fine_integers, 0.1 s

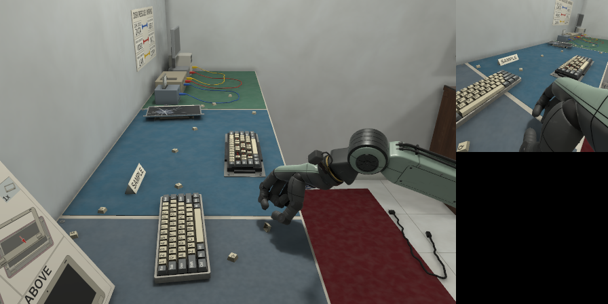R 534 -262 40, 52 7 -85, 12 -99 0, 14, tips 22 33 128, 23 80 131, 8 53 89, -13 49 79. Base. Camera 814 379 505, -25 -88 -41, -96 27 0
53359,-26207,4020,-29823,-1815,-8528,1413,2232,3301,12844,2309,7982,13052,823,5266,8936,-1349,4870,7922,0,0,0

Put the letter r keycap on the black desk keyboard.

53348,-26228,3701,-29820,-1796,-8627,1445,2265,3308,12842,2308,7982,13047,823,5270,8950,-1347,4869,7932,-3,-6,2
